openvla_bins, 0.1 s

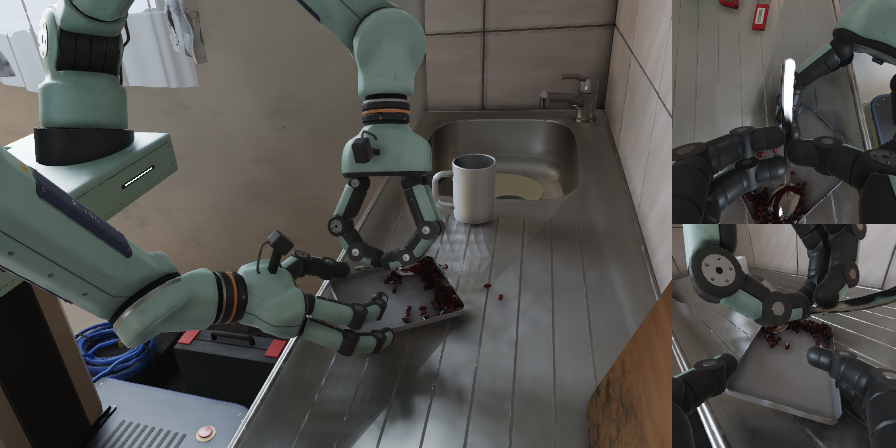R 30 95 732, 82 6 57, 47 50 -73, 86, tips 0 -59 176, 15 31 176, -15 67 177. L 64 52 697, 1 100 6, -92 -1 40, 0, tips 0 14 159, 15 -8 160, -15 -8 160. Camera 469, -11 -88 -47

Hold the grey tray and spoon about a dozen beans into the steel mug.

128 128 128 128 128 128 118 128 128 128 128 128 128 128 128 128 128 128 128 128 128 128 1 128 128 128 128 128 128 128 128 128
